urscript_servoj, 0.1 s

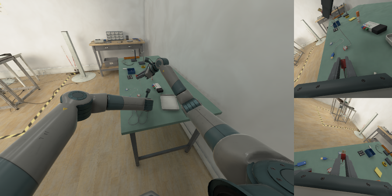R joints 60 23 -25 74 -123 72 -40, 885 -188 201, 63 50 -59, 75 -58 31, 17. L joints 86 -8 -113 77 -151 76 89, 768 -157 50, 85 1 -53, -16 -95 -28, 19. Torso joints 647. Camera 139 -28 584, 74 -24 -63, -30 -95 0
servoj([1.0527, 0.3954, -0.4328, 1.2999, -2.1499, 1.2630, -0.6982]) # right
rq_move(221) # right
servoj([1.4938, -0.1395, -1.9665, 1.3442, -2.6347, 1.3207, 1.5493]) # left
rq_move(216) # left
set_torso([0.647])

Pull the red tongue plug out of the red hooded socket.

servoj([1.1173, 0.3518, -0.4266, 1.2996, -2.2634, 1.3216, -0.4241]) # right
rq_move(254) # right
servoj([1.4434, -0.1758, -1.9132, 1.2732, -2.6450, 1.3971, 1.6856]) # left
rq_move(255) # left
